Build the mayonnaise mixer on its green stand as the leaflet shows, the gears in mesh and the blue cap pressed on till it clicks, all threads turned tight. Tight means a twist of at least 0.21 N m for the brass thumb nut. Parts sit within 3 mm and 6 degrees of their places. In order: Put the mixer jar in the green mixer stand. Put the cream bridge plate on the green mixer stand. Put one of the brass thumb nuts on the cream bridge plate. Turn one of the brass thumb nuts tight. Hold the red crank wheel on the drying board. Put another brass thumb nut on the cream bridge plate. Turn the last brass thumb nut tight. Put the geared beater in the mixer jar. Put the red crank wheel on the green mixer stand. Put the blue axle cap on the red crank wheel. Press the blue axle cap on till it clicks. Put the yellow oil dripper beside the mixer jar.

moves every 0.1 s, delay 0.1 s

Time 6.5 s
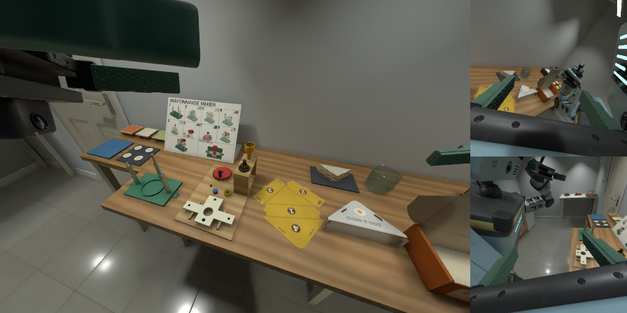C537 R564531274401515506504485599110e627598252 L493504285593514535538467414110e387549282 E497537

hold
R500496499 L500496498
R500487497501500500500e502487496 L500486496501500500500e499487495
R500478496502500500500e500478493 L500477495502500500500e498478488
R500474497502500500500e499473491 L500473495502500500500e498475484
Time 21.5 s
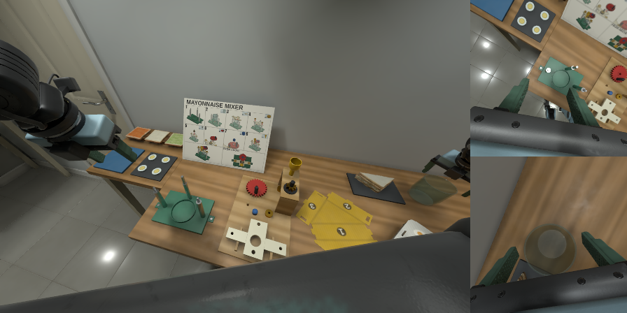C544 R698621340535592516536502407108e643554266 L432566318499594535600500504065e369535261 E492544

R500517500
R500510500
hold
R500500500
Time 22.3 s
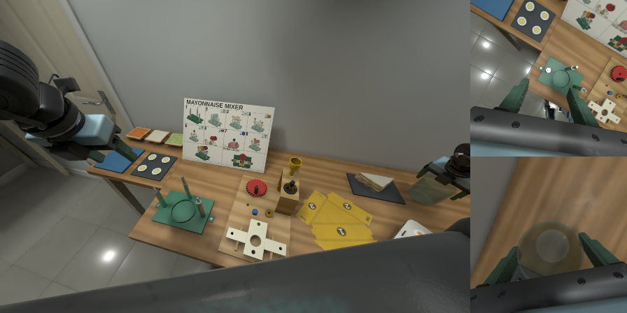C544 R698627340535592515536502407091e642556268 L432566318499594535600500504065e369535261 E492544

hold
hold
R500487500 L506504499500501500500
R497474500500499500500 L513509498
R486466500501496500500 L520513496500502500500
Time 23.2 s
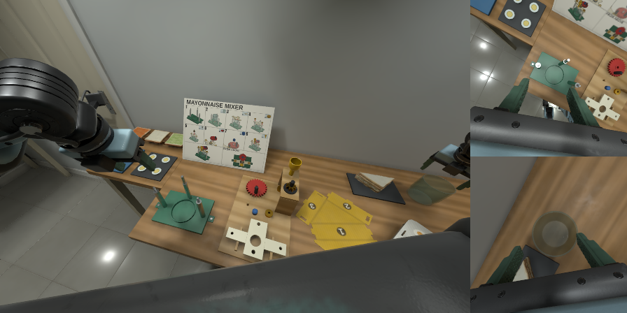C544 R681609341533592522550502414078e647548255 L448576316500594534600500498068e376537271 E492544

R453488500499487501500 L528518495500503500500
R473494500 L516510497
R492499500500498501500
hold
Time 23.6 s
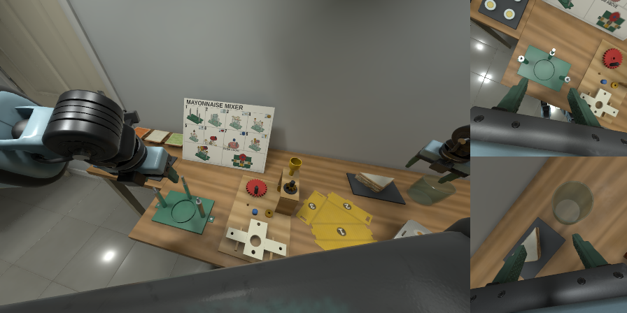C544 R669606341530592525560502420079e647546251 L455581315501594534600500495068e380539276 E492544

hold
R512499500500500500508 L500500500
R526498501499500500521
R540497502499501500500
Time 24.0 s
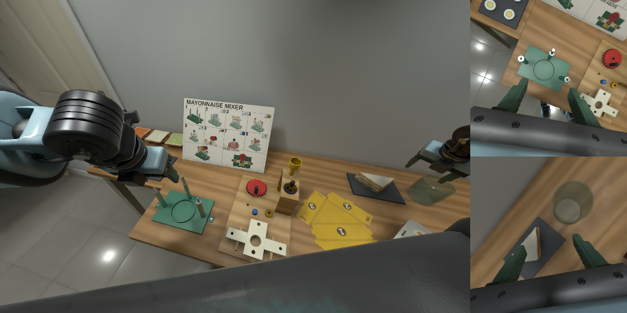C544 R673605341530592525560502420092e647546252 L455581315501594534600500495068e380539276 E492544

R548498502499501499511
R548504502
R540511501499501499500
R525517501
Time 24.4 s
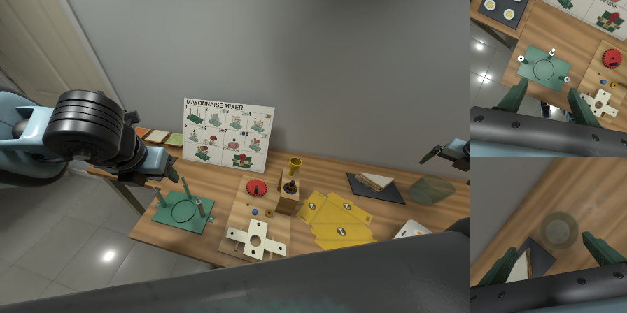C544 R694607341531592523559500419110e645549259 L455581315501594534600500495068e380539276 E492544

R509519501
R502513500
R500504499
hold
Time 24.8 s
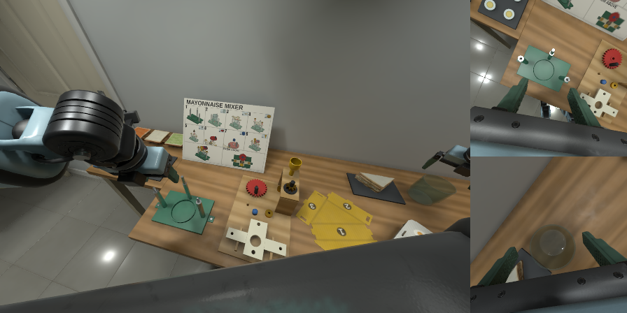C544 R696612341531592523559500419110e645551261 L455581314501594534600500495068e380539276 E492544

hold
R501510500501500501500
R502520500502500501500
R502524500502499501500
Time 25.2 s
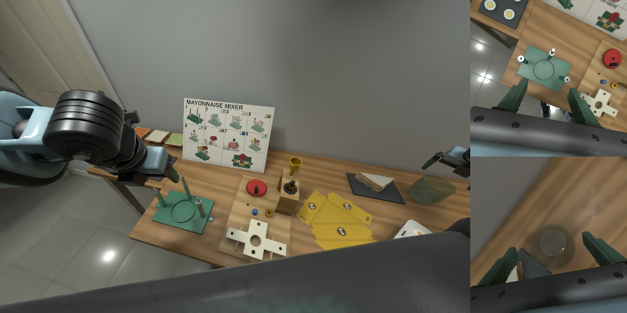C544 R697615341531592523559501419110e645552262 L455581315501594534600500495068e380539276 E492544

R500523500
R500521500
R500518500
R500510500
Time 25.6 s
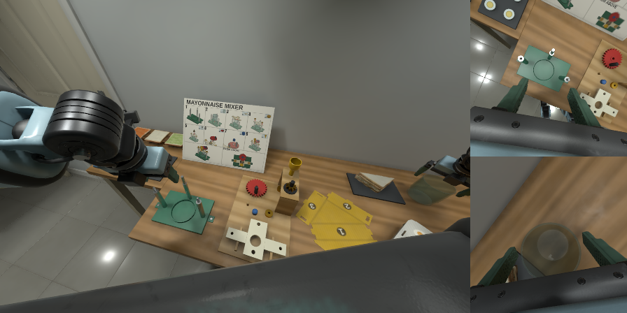C544 R697626341530592525559502420110e644555263 L455581315501594534600500495068e380539276 E492544

hold
hold
R500500500500500500469
hold
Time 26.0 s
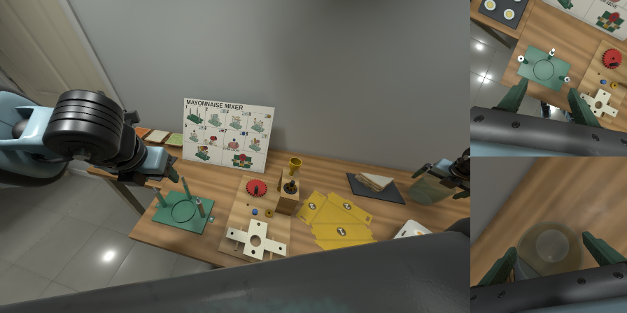C544 R697626341530592525559503419103e644555264 L455581315501594534600500495068e380539276 E492544

hold
hold
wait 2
R499488500 L504503499500500500504
R497475500 L509506498500501500500
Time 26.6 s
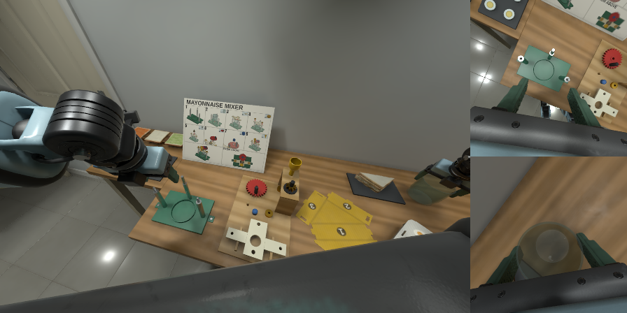C544 R697626341530592525559502420092e644554263 L455581315501594534600500495068e381539277 E492544

R487465500500498500500 L514509497500502500500
R474464500500494500500 L517511497500502500500
R461471500500491500500 L521514496499502500500
R451481499500489500500 L524515496499503500500
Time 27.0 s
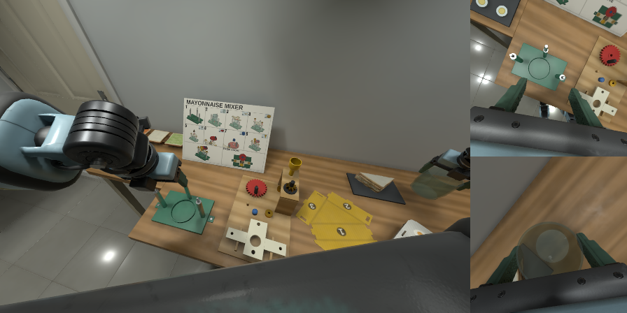C544 R689612341529592527564502423092e647548255 L462585313502594534600500493072e386541282 E492544

R447485500500488500500 L525516496500503500500
R447485500500488501500 L525516496500503500500
R446485499500488501500 L525516496
R447484499500488500500 L525516496500502500500
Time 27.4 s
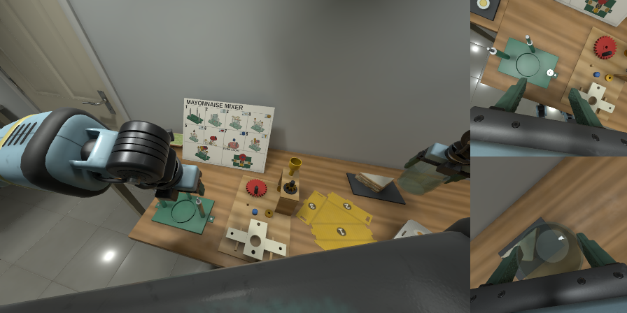C544 R666605341524592531577502436092e648544248 L473592312503594533599501489072e395545289 E492544

R446485500500488500500e501501495 L525516495500503500500e522506513
R446485500500488501500 L525515496500503499500e522506512
R445484500500487501500 L525516496499503499500e523508511
R446485499499488500500 L525517496499503500500
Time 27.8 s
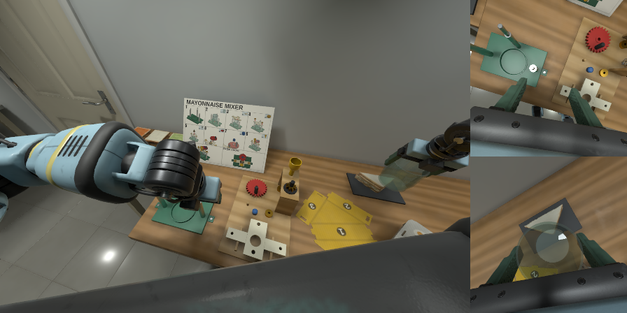C544 R643599341518592535587502451092e648544247 L484599310505594533599500485072e406548295 E492544

R447484500500488500500 L525515496500503500500
R446485500500488500500 L525516495500503500500
R446484500500488500500 L525516495500503500500
R446484500500488500500 L525516496500503500500
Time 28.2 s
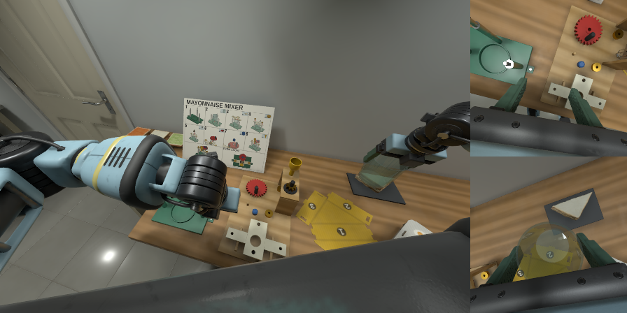C544 R619592340512592538595501467092e647545253 L495606308506595532598501480072e417553299 E492544

R446485500500488501500 L525516496
R446485499500488501500 L526516495499503500500
R447484499500488500500 L526515496
R447484499500488500500 L525516496500503499500
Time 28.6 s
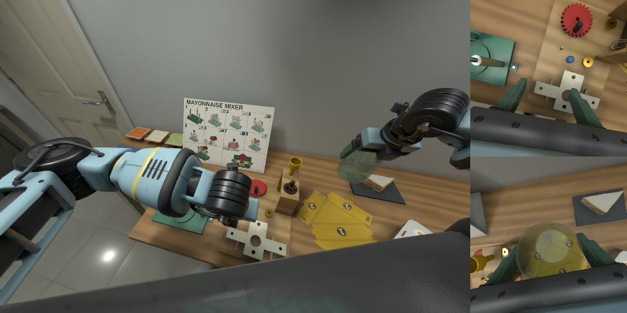C544 R596585340505592539599501485092e644548265 L507613306507595531597501476072e428557301 E492544

R446484499500488500500e483503538 L524516496500503499500
R446484499500488500500 L524517496500503500500
R447484499500488500500 L521519496500502500500
R448486499500488500500 L516521497500502500500
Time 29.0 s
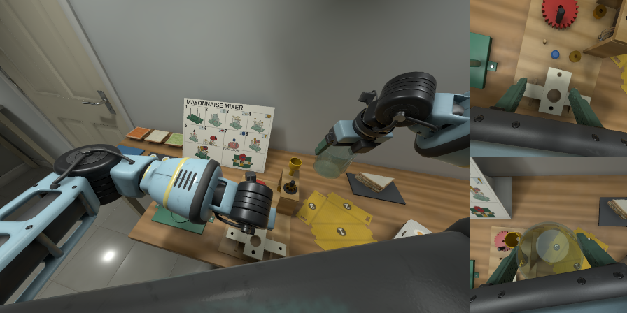C544 R569578340497592539600500506092e635550282 L518622304508595530596501472072e438563301 E492544

R448485499500488500500 L509520498
R451485499500489500500 L503518499e504507498
R462489499500492500500 L500514500e501504499
R475493499500494500500 L500509500
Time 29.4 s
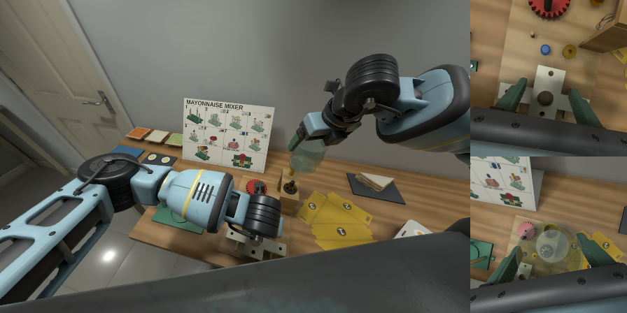C544 R549572339492592538598500521092e622549297 L521630304508595531596501471072e441566300 E492544

R488496499 L501505499
hold
R500499500
R500500500
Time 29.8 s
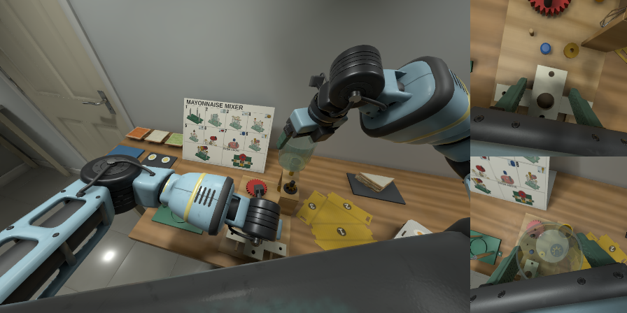C544 R546571339491592538597500524092e620549299 L521631304509595530596501471072e441567300 E492544

L500502500
L501510500500500499500
L502518499
L501521500
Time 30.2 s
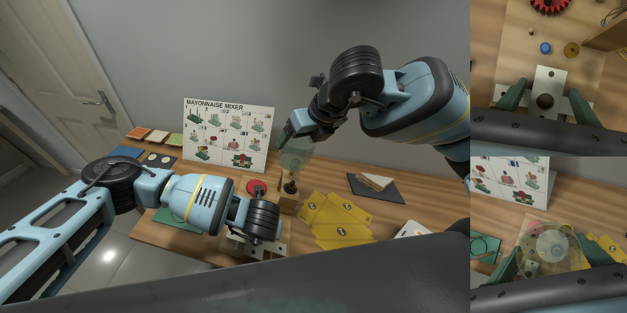C544 R546571339491592538597500524092e620549299 L521634304509595530596500471072e441569299 E492544

L501518500
L500510500
L500503499
hold
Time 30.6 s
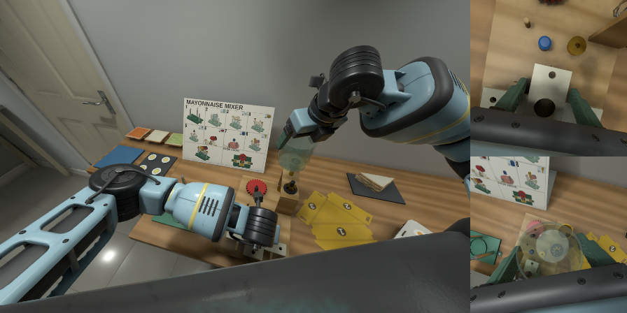C544 R546571339491592538597500524092e620549299 L522640304509595530596500471072e442572299 E492544

L500500500500500500476
L500500500
hold
hold
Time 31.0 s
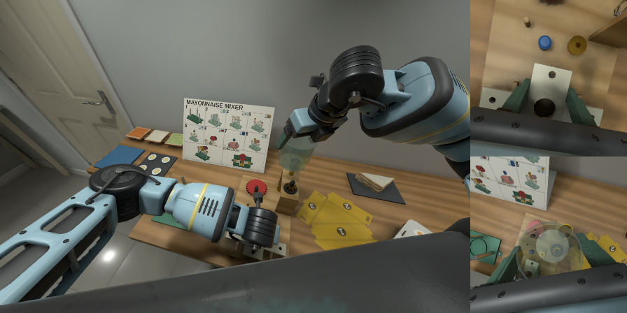C544 R546571339491592538597500524092e620549299 L522640303509595530596500471060e442572299 E492544

hold
hold
L500488500
L498476500
L490466502500499500500
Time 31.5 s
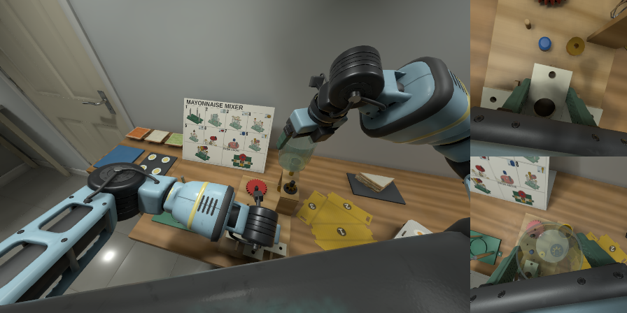C544 R546571339491592538597500524092e620549299 L521633303509595531596500471060e441570299 E492544

L480462504
L467466506500498500500e467476503
L458474508499498500500
L455478509499498500500
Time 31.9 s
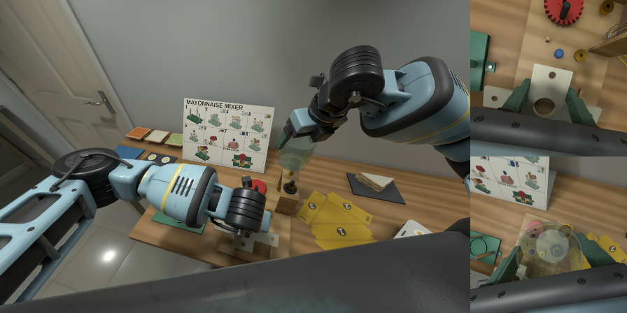C544 R546571339491592538597500524092e620549299 L508621306509595531596499474060e427560300 E492544

L454478509500498500500
L455478508500497500500
L455478508
L454478509500498501500e456481482
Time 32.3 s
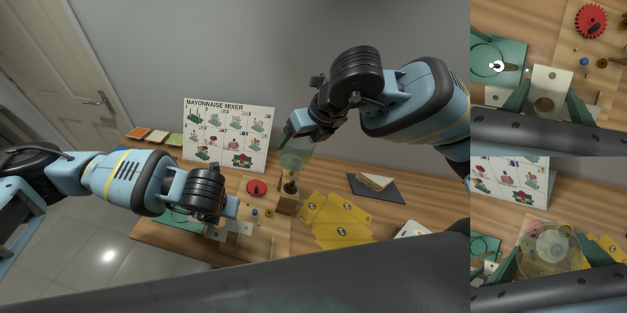C544 R546571339491592538597500524092e620549299 L486610310508595531597499477060e406554295 E492544

L454478509500497501500e458481478
L455478509e459483475
L455477509500498500500
L454479508499497500500
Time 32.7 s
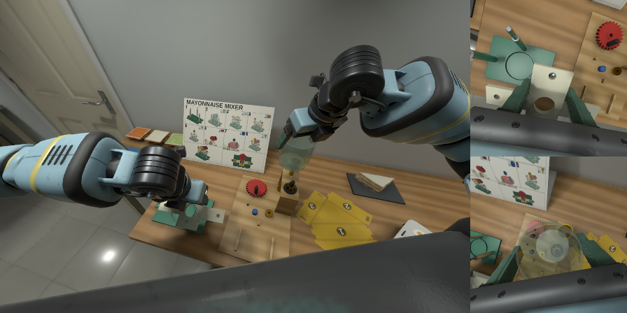C544 R546572339491592538597500524092e620549299 L468602314507595531598499480060e388547284 E492544

L455477509
L454478509500498501500
L454478509500497501500
L456478508e477490468
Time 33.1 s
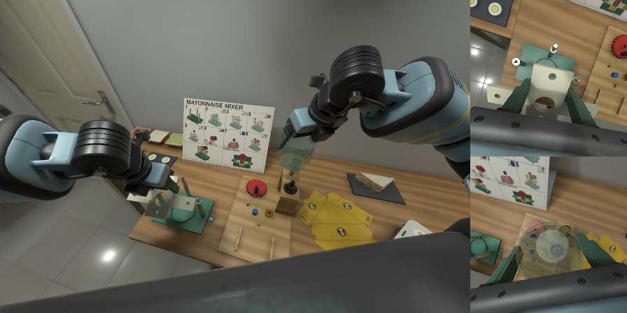C544 R546571339491592538597500524092e620549299 L448592318505595531599500484060e374543269 E492544

L461480508500498500500e481491471
L469485507
L479490504500499500500
L489494502
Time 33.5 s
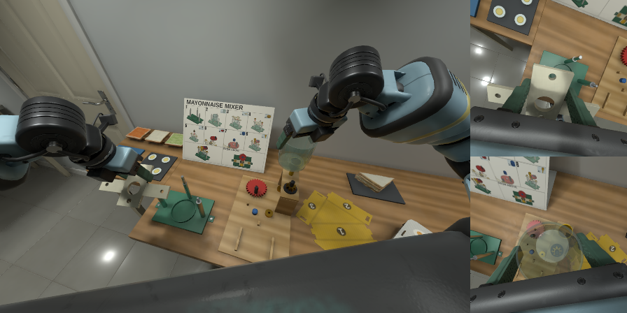C544 R546572339491592538597500524092e620549299 L433585321505595531599499486060e368541260 E492544

hold
hold
hold
hold
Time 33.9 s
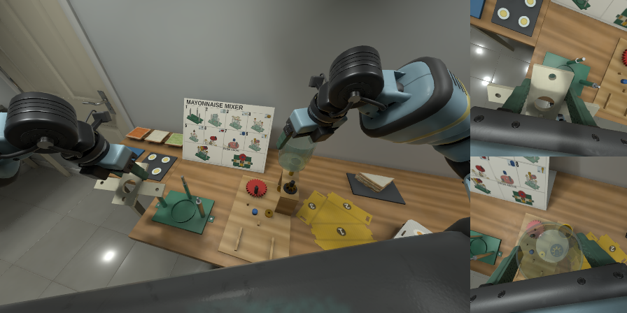C544 R546571339491592538597500524092e620549299 L433585321505595531599499486060e367540259 E492544

hold
B499504498
B498510496
B497516493
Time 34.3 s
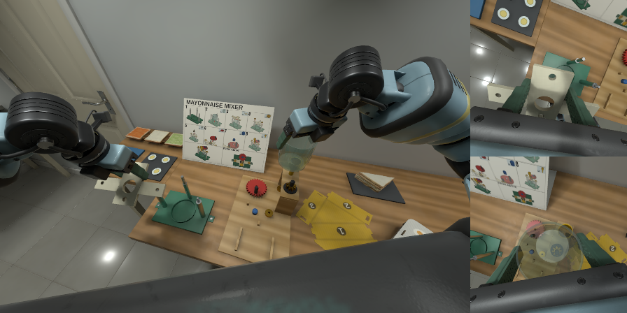C544 R546572339490592538597500524092e619549299 L433585321505595531599500486060e366540259 E492544

B497522490
B496528487
B495531486
B495533485
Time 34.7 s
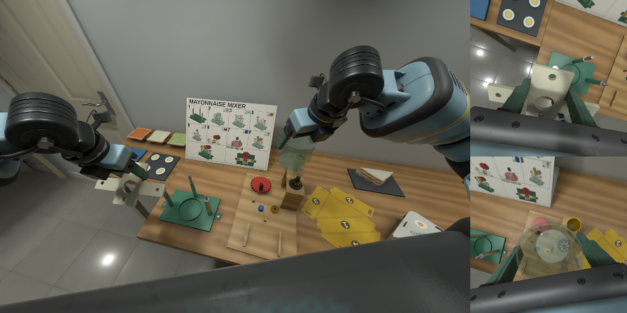C544 R546572339491592538597500524092e620549299 L433585321505595531599500486060e367540259 E492544

B495534485
B495533485
B495531486
B495528488
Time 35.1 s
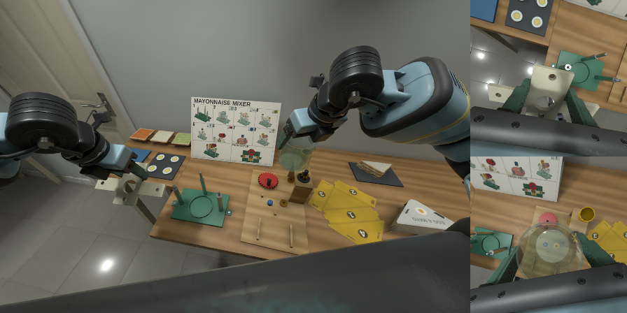C544 R546571339491592538597500524092e620549299 L433585321505595531599499486060e367540259 E492544

B496522490
B497516492
B499510495
hold
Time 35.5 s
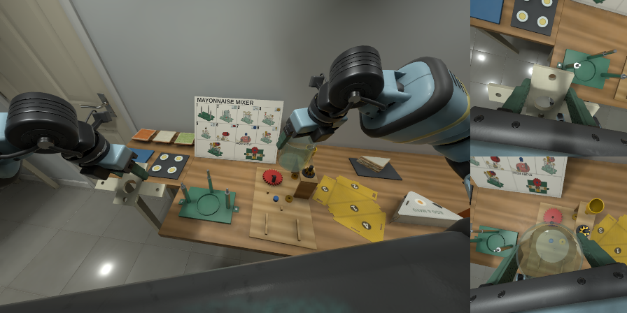C544 R546571339491592538597500524092e620549300 L433585321505595531599499486060e368540259 E492544

hold
hold
hold
hold
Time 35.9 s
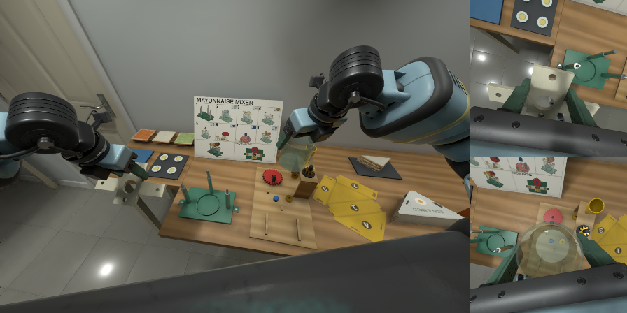C544 R546571339491592538597500524092e620549299 L433585321505595531599500486060e367540259 E492544

hold
hold
hold
R490501498500498500500
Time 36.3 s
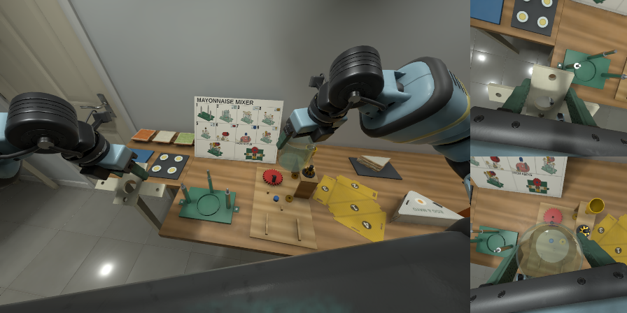C544 R546572339491592538597500524092e620549299 L433585321505595531599499486060e367540259 E492544

R477503497500495500500
R464506497500493500500
R456507496500492500500
R452508494500490500500
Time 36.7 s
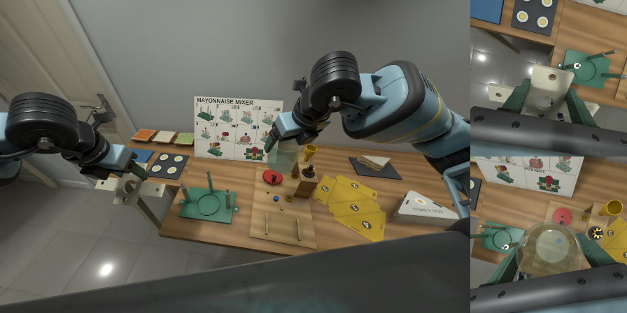C544 R532574338487592536594500533092e610551307 L433585321505595531599500486060e367540259 E492544

R452507494500490500500
R452508494500490500500
R451508494500490501500
R451508494500490501500
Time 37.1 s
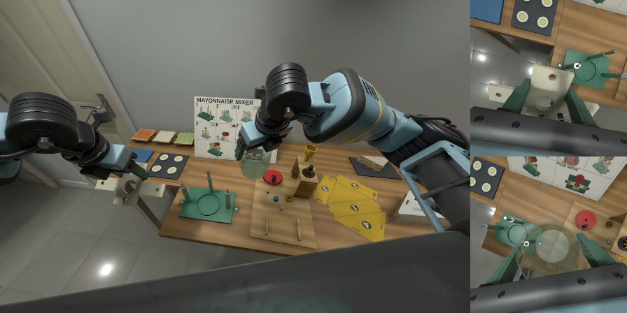C544 R510578336482592534588500547092e593553315 L433585321505595531599500486060e367540259 E492544

R451507495500490500500
R452508495500490500500
R452508494501490501500e461499506
R454507494500491500500
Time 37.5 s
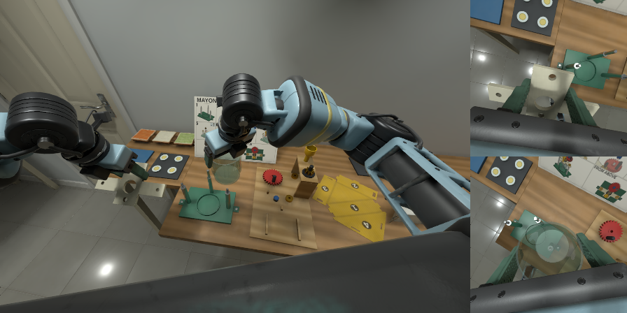C544 R489582333477592531580500560092e575554319 L433585321505595531599499486060e367540259 E492544

R458506495500492500500
R468505496500493501500
R479503497500495501500
R490501499
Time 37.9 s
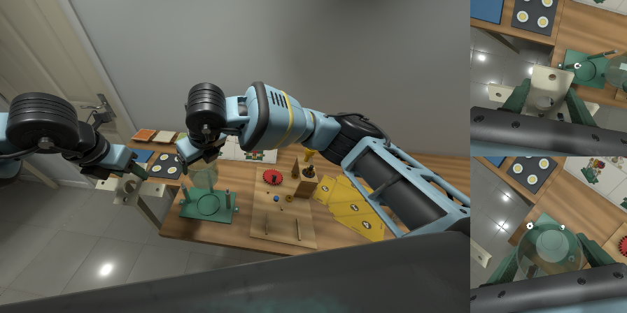C544 R474584332474592528574501568092e563554320 L433585321505595531599499486060e367540259 E492544

hold
R500499499
hold
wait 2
R502510500
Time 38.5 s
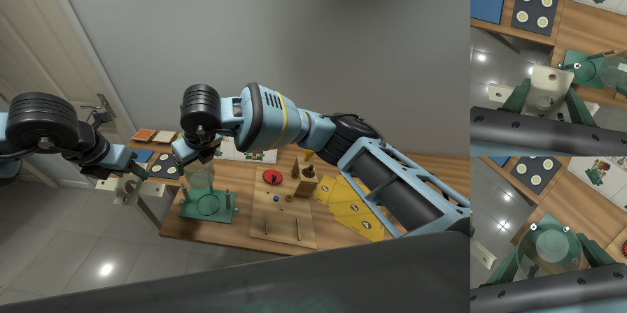C544 R473584332473592528573501568092e562554320 L433585321505595531599499486060e367540259 E492544

R503521500
R503527500
R501528500
R500530500499500500500
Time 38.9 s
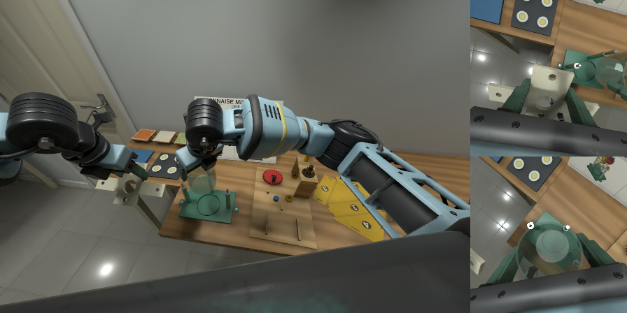C544 R474594332473592528573501568092e564560319 L433585321505595531599499486060e367540259 E492544

R500530499
R500530499
R500530499
R500530499
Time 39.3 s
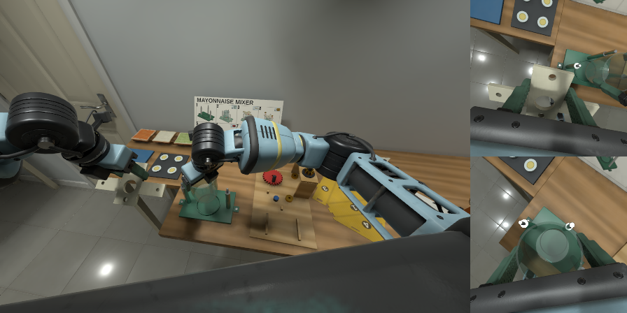C544 R474607332473592527574501568092e565567317 L433585321505595531599499486060e367540259 E492544

R500529499
R500526499
R500520499
R500511499
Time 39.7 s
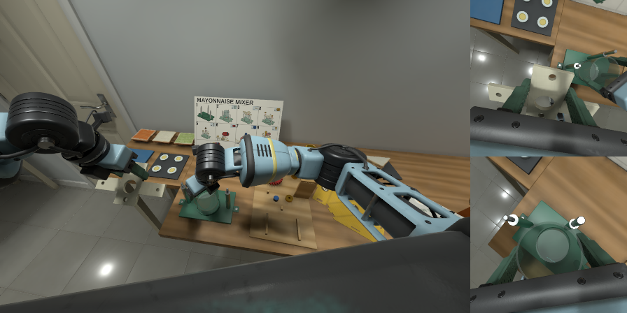C544 R474620332473592527574501568092e565573316 L433585321505595531599499486060e367540259 E492544

hold
R500499500
hold
R500499500500499501500
R500501499
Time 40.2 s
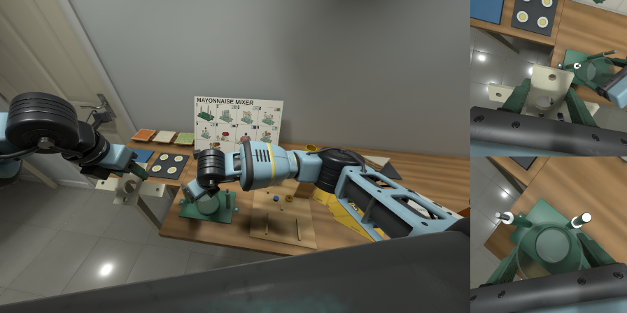C544 R474622332473592527573501568092e566574315 L433585321505595531599499486060e367540259 E492544

R500503499
R500504499
R500504500
R500504500
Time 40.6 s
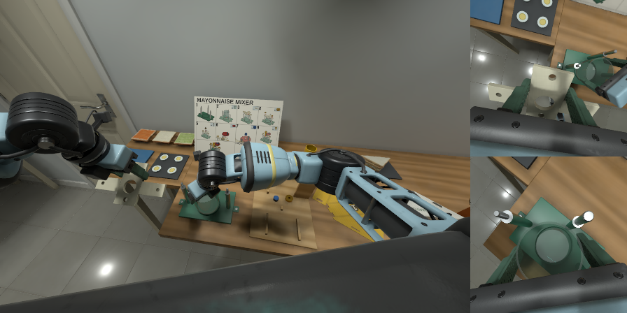C544 R474624332472592527573502568092e566575315 L433585321505595531599499486060e367540259 E492544

R500504499500500501500
R500503499
R500499499500500500500
hold
